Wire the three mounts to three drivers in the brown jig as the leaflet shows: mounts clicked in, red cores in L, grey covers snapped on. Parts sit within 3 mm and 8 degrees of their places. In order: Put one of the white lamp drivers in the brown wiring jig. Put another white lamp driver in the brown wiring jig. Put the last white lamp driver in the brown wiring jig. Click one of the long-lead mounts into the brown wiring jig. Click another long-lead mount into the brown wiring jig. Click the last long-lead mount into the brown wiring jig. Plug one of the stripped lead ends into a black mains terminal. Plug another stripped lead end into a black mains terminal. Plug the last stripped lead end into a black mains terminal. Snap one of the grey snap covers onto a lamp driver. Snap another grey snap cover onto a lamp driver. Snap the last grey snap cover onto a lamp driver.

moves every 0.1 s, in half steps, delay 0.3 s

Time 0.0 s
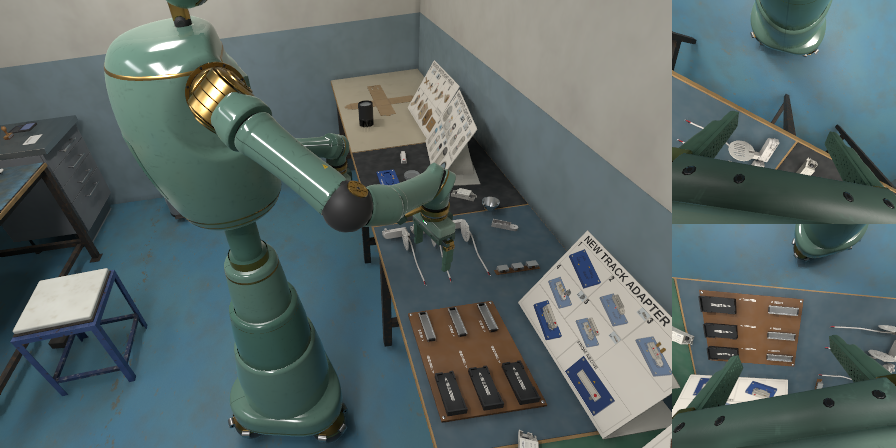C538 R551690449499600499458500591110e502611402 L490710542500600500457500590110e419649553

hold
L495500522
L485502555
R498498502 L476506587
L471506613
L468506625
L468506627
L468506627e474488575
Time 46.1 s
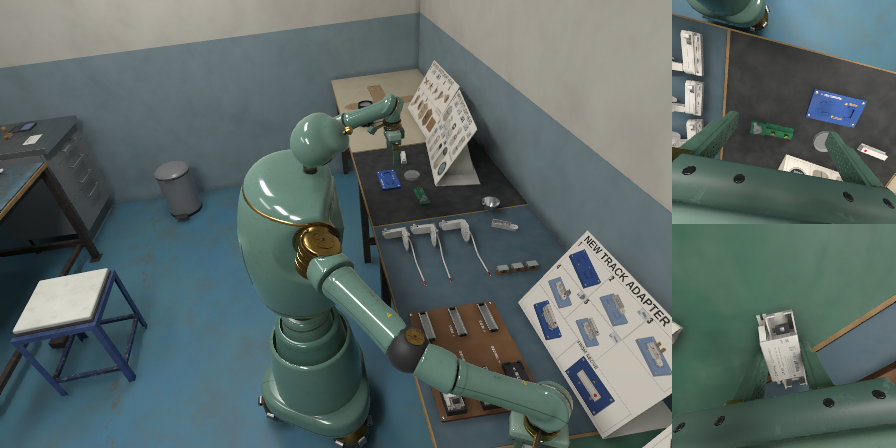C538 R593765358500600500405500530039e528690381 L542715620500600500487500599110e478688638

R502446522501440502500
R504456524501426502500
R505462526499424502500
R503466526499424502500
R503472526501424502500
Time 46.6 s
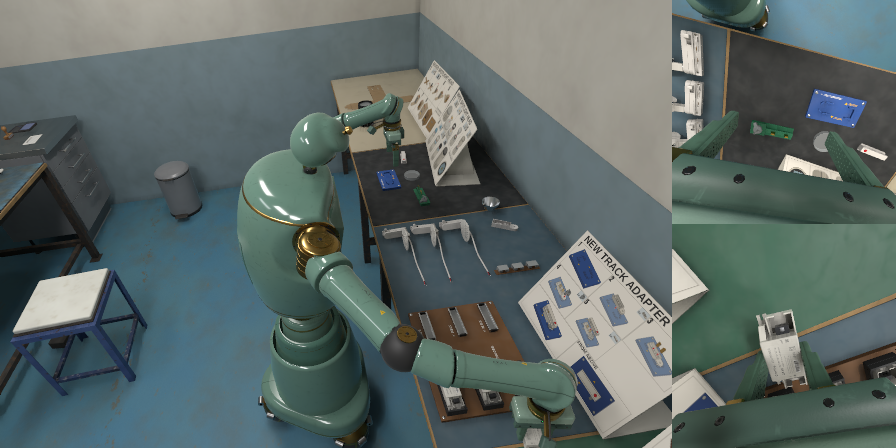C538 R594750362499600500400499499039e525683378 L542715620500600500487500599110e478688638

R505476528501424502500
R505478528498424501500
R506482529498424501500
R507486531498424501500e505484503
R507490531498424501500
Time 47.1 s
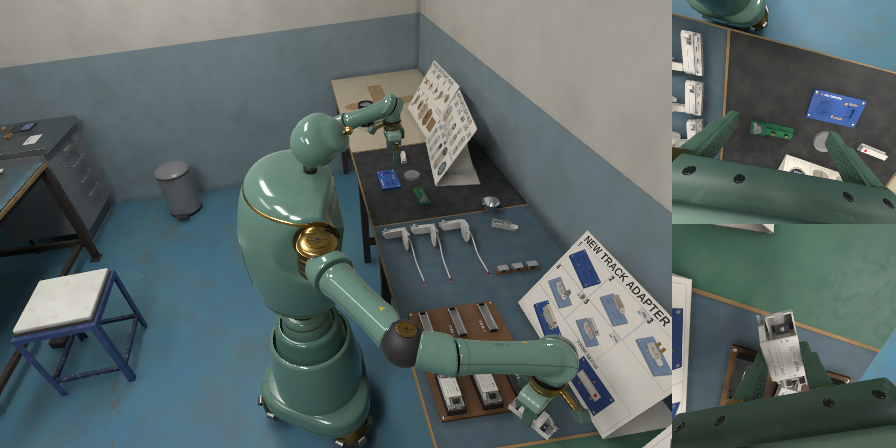C538 R596742370498600498427498432039e525679377 L542715620500600500487500599110e478688638

R507490531498424501500
R507494533498424501500
R507496533498424501500
R507498533500424500500
R507500533499424498500
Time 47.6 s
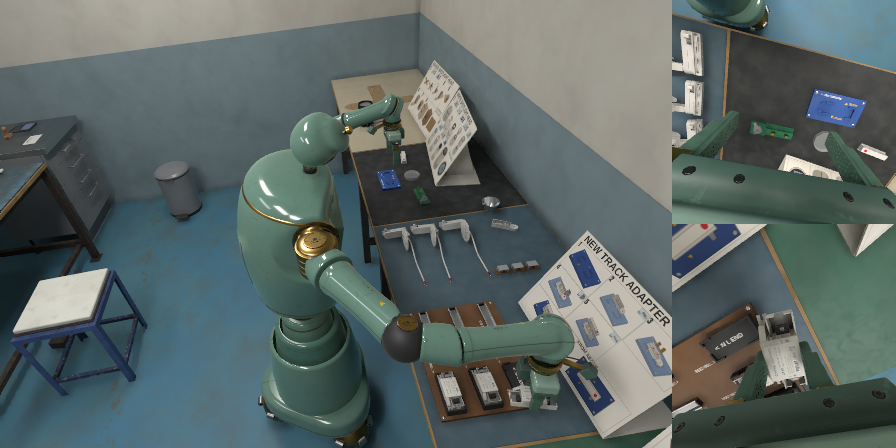C538 R598739378500600495492495400039e526676378 L542715620500600500487500599110e478688637

R507504533499424498500
R506506536498424499500
R506508536498424499500
R508512535499424498500
R507520533499424498500
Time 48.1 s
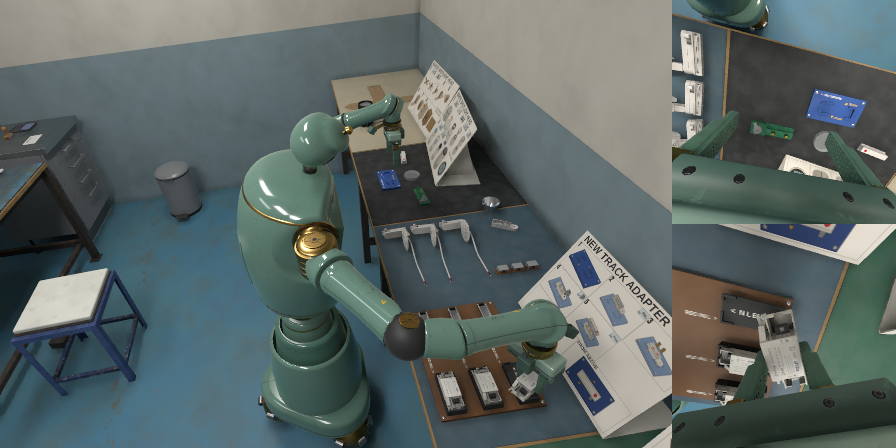C538 R600739388504600496562494421039e527675378 L542715620500600500487500599110e478688637

R507524531499424498500
R505526528499430498500
R504530522499440498500
R503534518501458498500
R502534516502476499500
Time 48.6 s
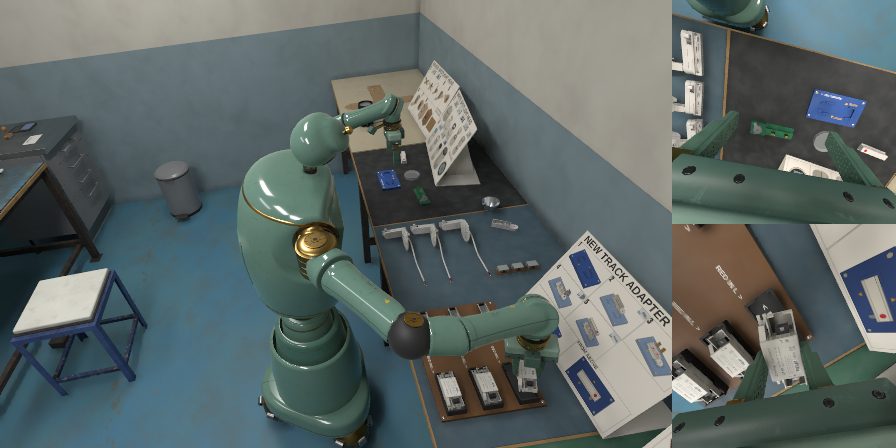C538 R602745397508600499598492483039e528676380 L542715620500600500487500599110e478688637

R501526510500488500500
R501518504
hold
hold
hold
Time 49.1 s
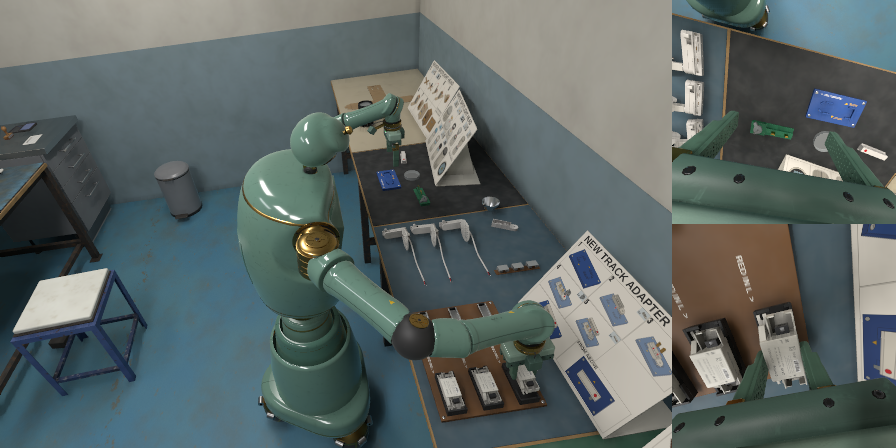C538 R603753401508600502599491512039e530680382 L542715620500600500487500599110e478688637

R498504499
R499510498498500499500
R499510498
R500508500
R499506496
R500502494
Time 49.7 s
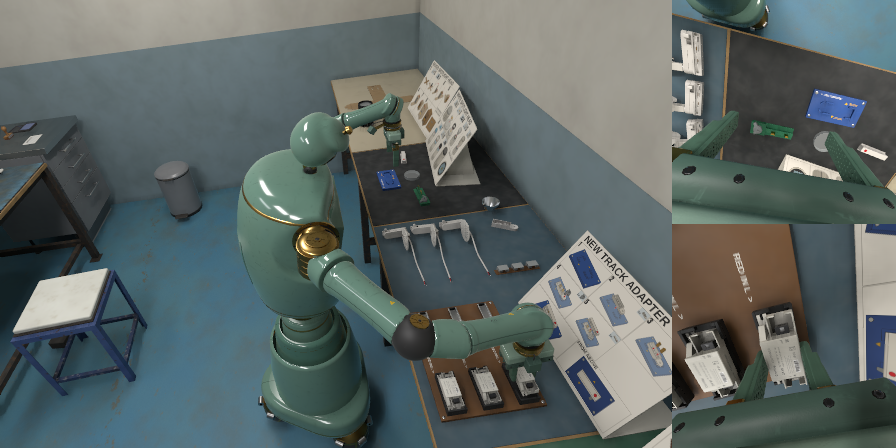C538 R603755401509600501599491512039e531681382 L542715620500600500487500599110e478688637

R499502496
R498504499
R496504499
R493502498501500502500
R496506499499500511500
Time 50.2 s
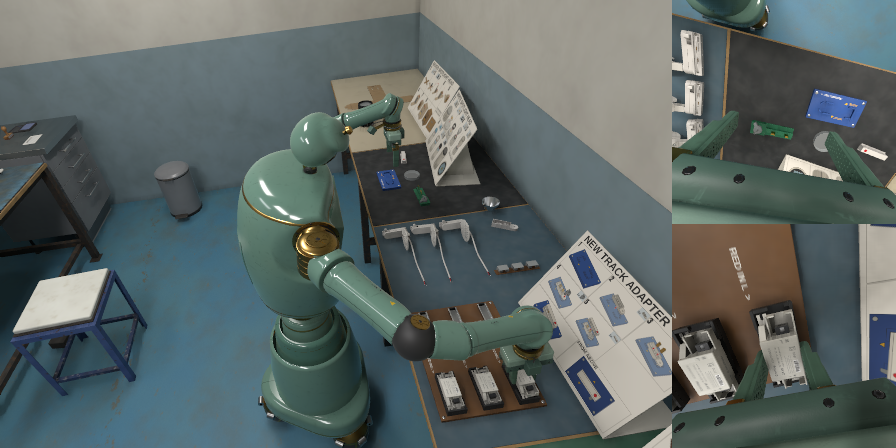C538 R603757400509600501599491512039e531682382 L542715620500600500487500599110e478688637

R500510500497500518500
hold
hold
hold
R500500500500500500500
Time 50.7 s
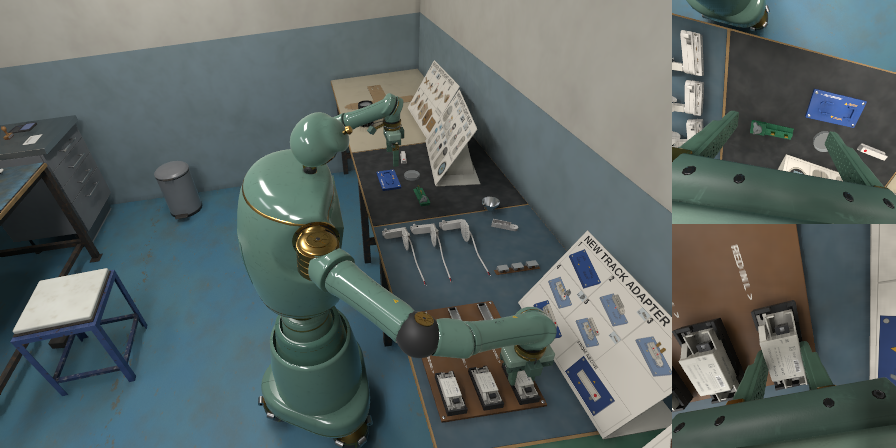C538 R602759400502600500599498512039e534682385 L542715620500600500487500599110e478688638

hold
hold
R498500501500500500517
hold
hold
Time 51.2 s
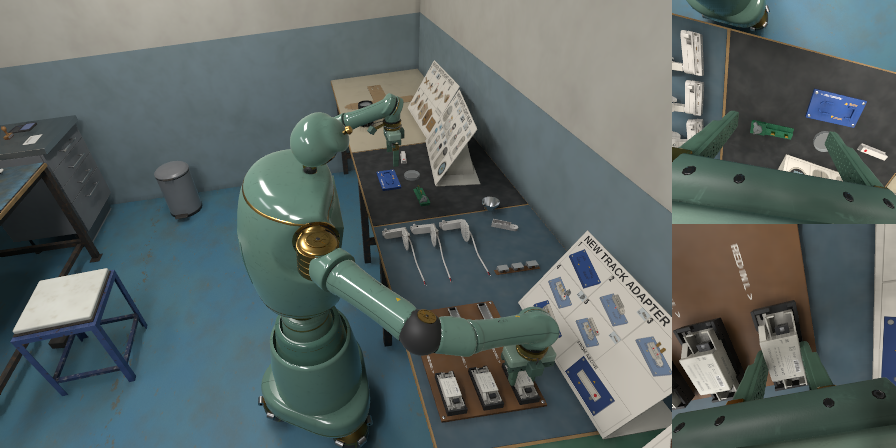C538 R602759400500600500599500512039e535682386 L542715620500600500487500599110e478688637

hold
R500492500
R500462506
R497430519502500499484
R491412552508500500500
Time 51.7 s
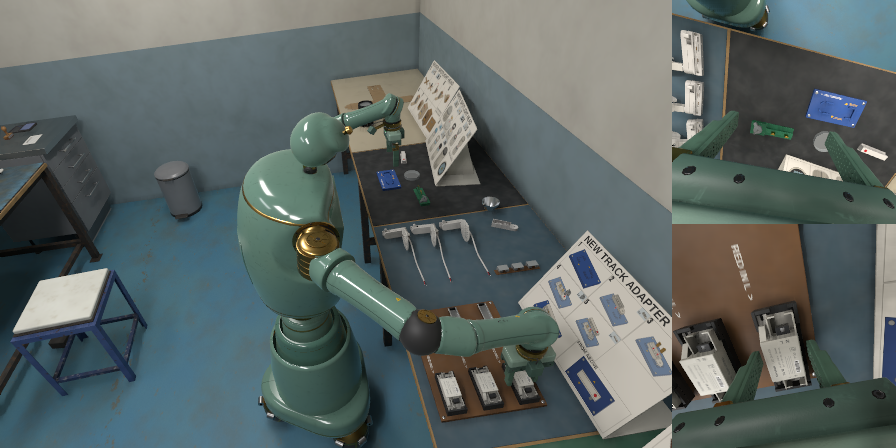C538 R602759401500600500599500512056e535682386 L542715620500600500487500599110e478688637

R488406584515500502500e500456500
R487410605522500504500e508464508
R489420617524498506500
R491440627526498505500
R494460638528500505500
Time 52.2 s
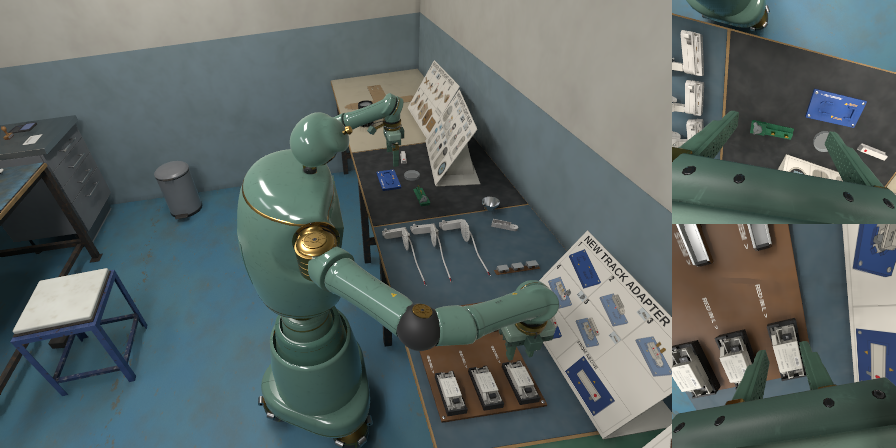C538 R601741412501600506599499512040e534674384 L542715620500600500487500599110e478688638

R499484641530500504500
R502502645530498504500
R504514644532498504500
R506518643532500504500
R506520643532500504500
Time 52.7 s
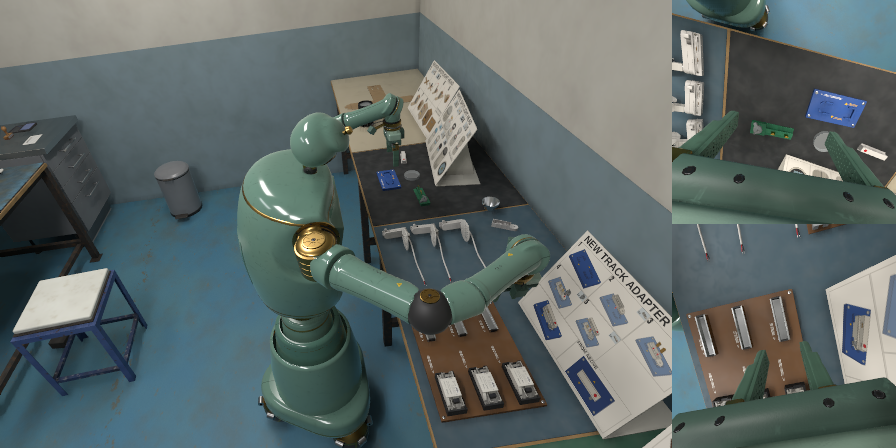C538 R599727447497595530599500512040e540673392 L542715620500600500487500599110e478688638

R506520643532500504500
R507520641532500502500
R507520641530500502500
R506522642530500502500
R505524638528500503500
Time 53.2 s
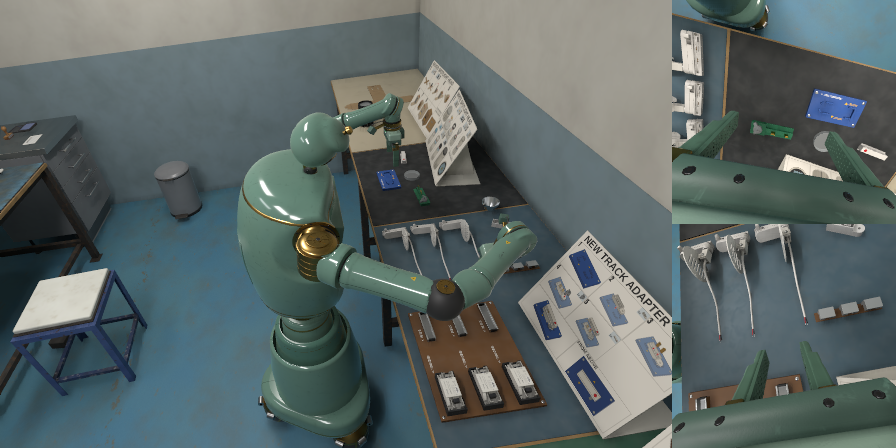C538 R601732486492583555599500514040e551684409 L542715620500600500487500599110e478688638

R503528626523500502500
R501530610521500501500
R497532586517502502500
R496530561513502501500
R498522538
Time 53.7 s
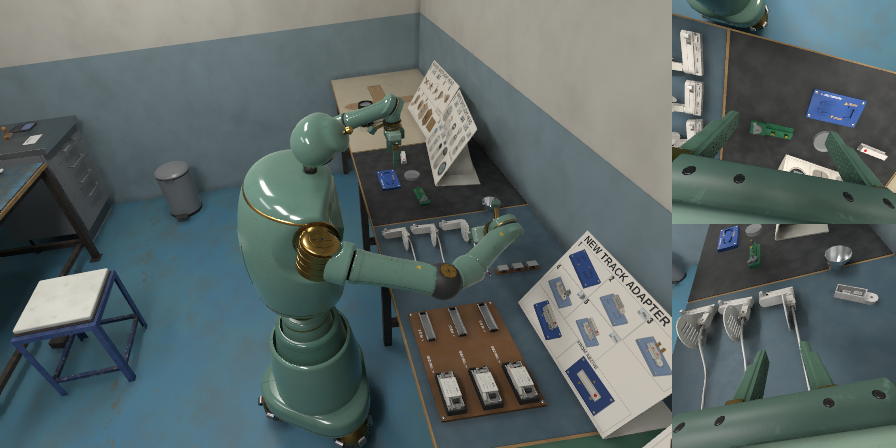C538 R603738524489567574599500515040e555696435 L542715621500600500487500599110e478688638

R498514521
hold
hold
hold
R498514521500502500490
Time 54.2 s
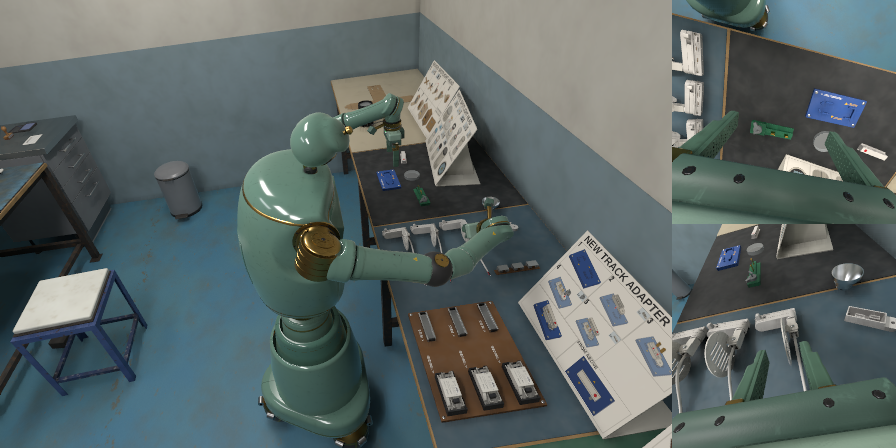C538 R602745539488559580599500514040e553701449 L542715621500600500487500599110e478688638

R497526542501502502500
R496528545
R494526537
R496518522
R497508513
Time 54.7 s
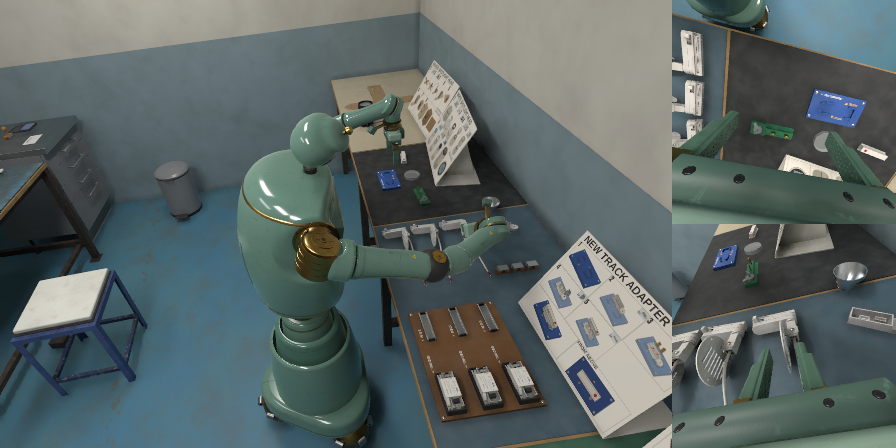C538 R602748544489559580599501514030e552702456 L542715620500600500487500599110e478688638

hold
hold
hold
R499500498500500500470
hold
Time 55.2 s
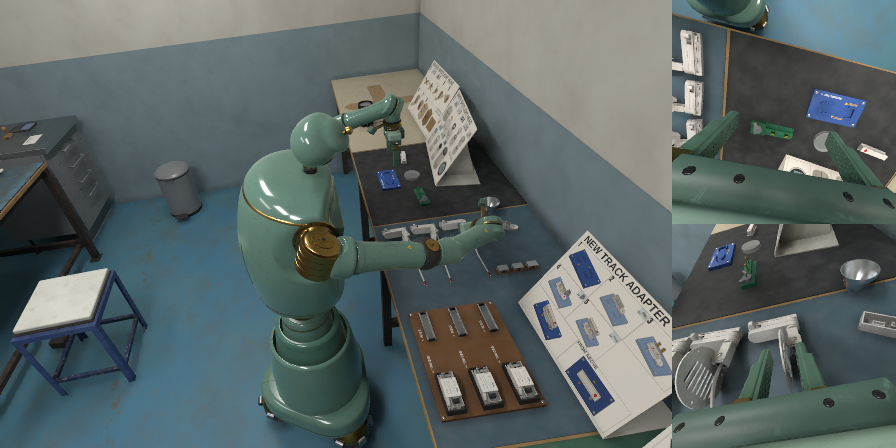C538 R601752550489559580599501513030e549702465 L542715621500600500487500599110e478688638

hold
hold
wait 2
R500464500
R499426496498502501500
R499400482484512502500
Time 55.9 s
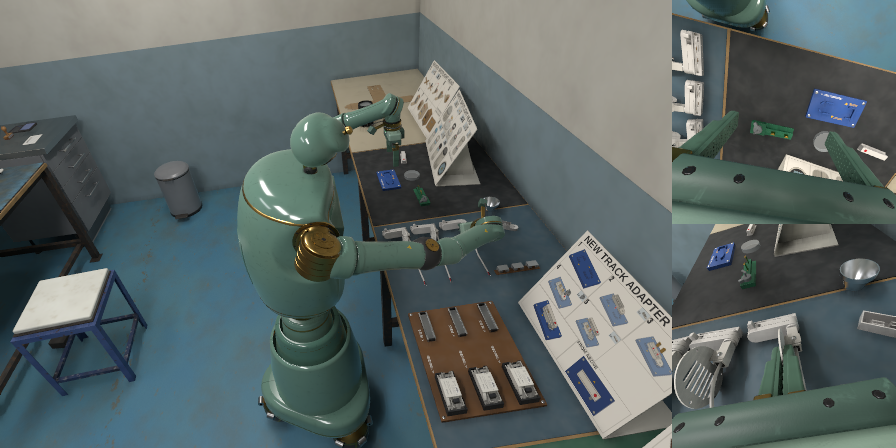C538 R601752549489559580599501513002e549702465 L542715620500600500487500599110e478688638

R496392464470522504500
R496404447454532506500
R497420437444542509500
R498432426441544512500
R500438417439544512500
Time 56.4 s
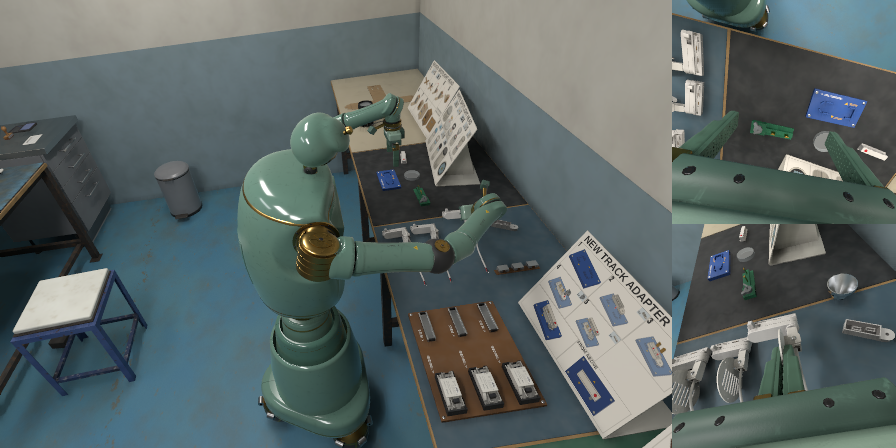C538 R601732546495569573600503504002e556691452 L542715620500600500487500599110e478688638

R500446401438544515500
R499454384439544521500
R502466371446540523500
R502480363453536525500
R501490359463532525500
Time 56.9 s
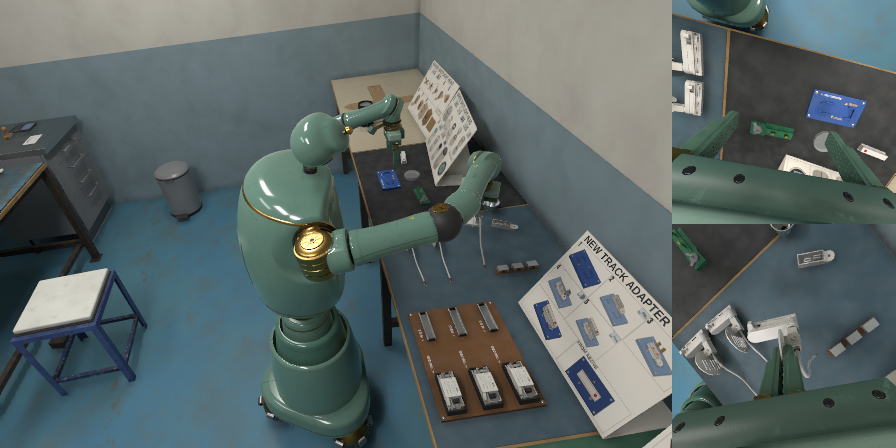C538 R601715524506597524592504462002e556661451 L542715621500600500487500599110e478688638

R499494361470528521500
R498498364478524517500
R497500366485522514500
R495504367491522511500
R495506367492522508500
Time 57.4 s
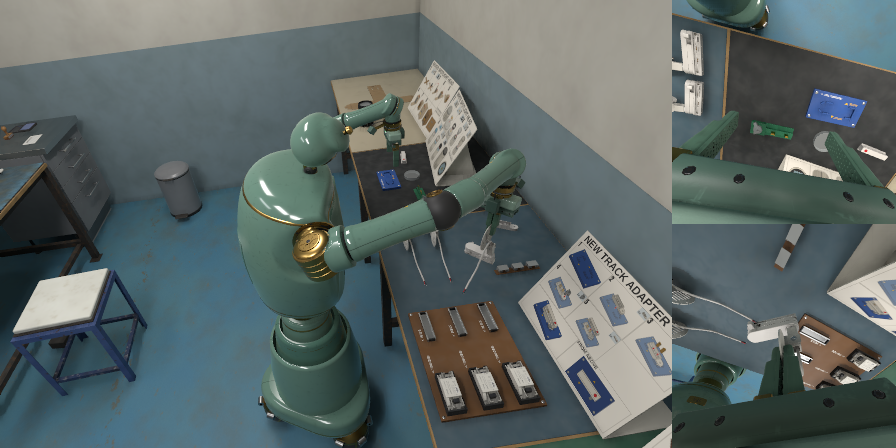C538 R602710487486598485574501433002e554652447 L542715620500600500487500599110e478688638

R495510367495520505500
R494518379497518505500
R497548430499522502500
R503574489500528500500
R506574529500540500500
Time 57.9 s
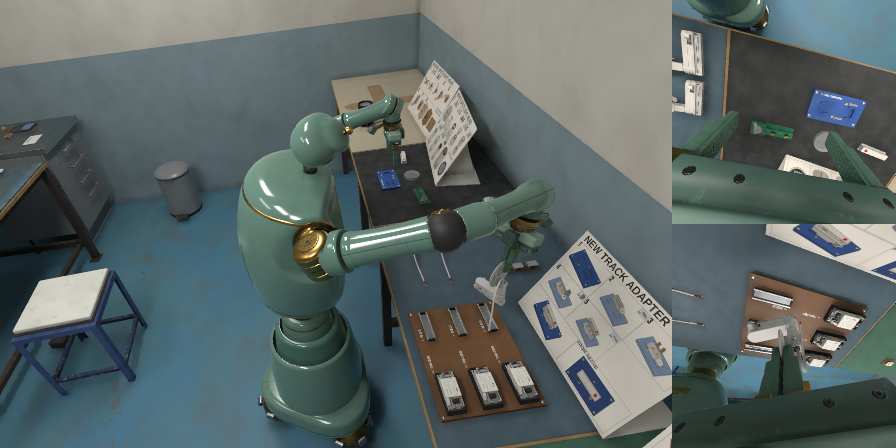C538 R601712450474595481559500419002e552651425 L542715620500600500487500599110e478688638

R504560546499548498500
R500538544496544493500
R496520532493534489500
R495508520494520491500
R494502510496510495500
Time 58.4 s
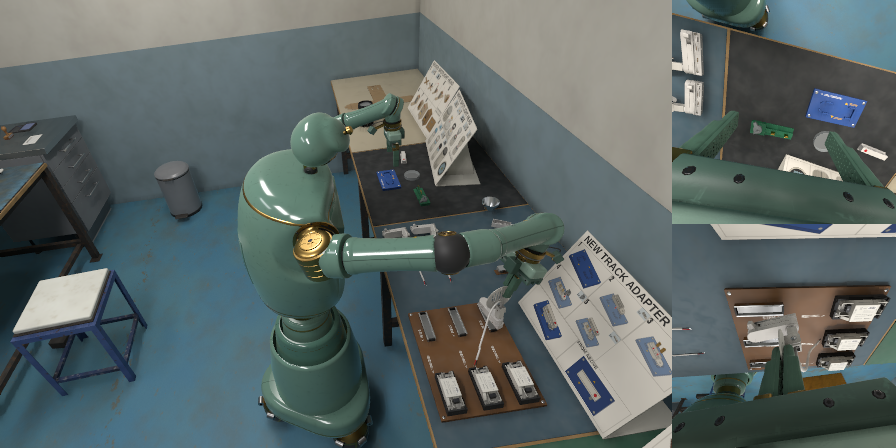C538 R601729446468594489529499404002e554662422 L542715621500600500487500599110e478688638

R497498505
hold
hold
hold
R500504500499500502500
